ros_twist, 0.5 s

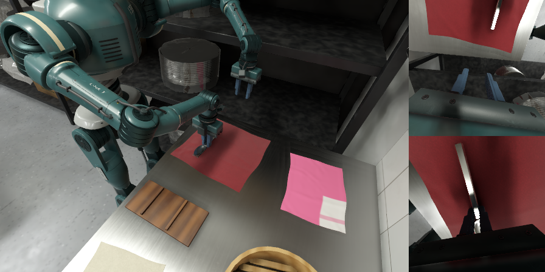R 406 44 873, 1 0 -100, 98 -18 1, 12. L 472 261 1003, 0 1 -100, -98 18 0, 39. Base. Camera 646 -554 1522, -28 67 -69, 91 41 3

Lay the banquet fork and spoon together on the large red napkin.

right_twist: {linear: {x: -0.001, y: 0.000, z: 0.004}, angular: {x: 0.00, y: 0.00, z: 0.00}}
right_gripper: {position: 0.039}
left_twist: {linear: {x: -0.021, y: -0.009, z: -0.016}, angular: {x: 0.00, y: 0.00, z: 0.00}}
left_gripper: {position: 0.039}
cmd_vel: {linear: {x: 0.000, y: 0.000}, angular: {z: 0.000}}
